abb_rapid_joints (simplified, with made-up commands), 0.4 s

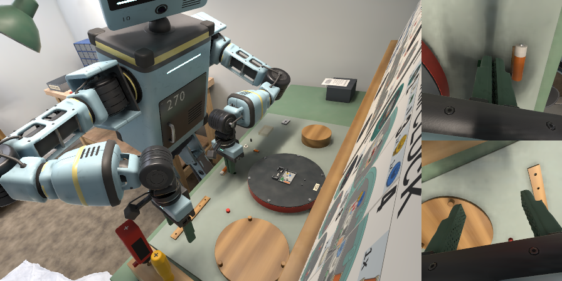R joints 114 78 -109 125 -96 80 -34, 356 -372 129, -1 0 -100, -99 15 1, 70. L joints 79 6 -93 108 62 -94 -1, 292 -51 36, 0 0 -100, -97 23 -1, 3. Torso joints 476. Base. Camera 722 -583 651, -56 60 -57, 80 58 -18
T_ROB_R: MoveAbsJ [113.8,78.4,-109.1,125.5,-96.0,79.6,-33.7], v10, fine, tool0;
T_ROB_R: g_MoveTo 69.9;
T_ROB_L: MoveAbsJ [79.1,5.8,-92.6,108.4,61.6,-93.6,-0.7], v10, fine, tool0;
T_ROB_L: g_MoveTo 2.9;
Set_torso [475.9];
Set_base [0.0,0.0,0.0];

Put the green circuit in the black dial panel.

T_ROB_R: MoveAbsJ [113.9,78.4,-109.0,125.5,-95.9,79.7,-33.7], v10, fine, tool0;
T_ROB_L: MoveAbsJ [81.6,6.5,-86.2,108.3,66.1,-98.0,13.0], v150, fine, tool0;
T_ROB_L: g_MoveTo 0.3;
